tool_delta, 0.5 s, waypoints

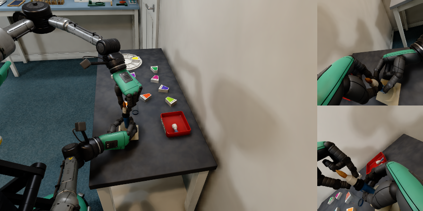R -99 530 529, 17 14 98, 98 5 -17, 16, tips 15 30 124, 26 60 125, 6 62 126, -10 43 55, -22 42 51. L -96 477 537, -4 100 -7, -73 2 68, 6, tips 16 -30 124, 17 -57 125, 7 -45 63, -10 -43 56, -22 -41 51. Camera 1409, 3 65 76, 100 -4 0

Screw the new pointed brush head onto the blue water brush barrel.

R500500500500500500485t503527490i494482492m499491496r500499500l501500500 L504499502487504622494t501485495i502515494m500500500r500500500l501500501
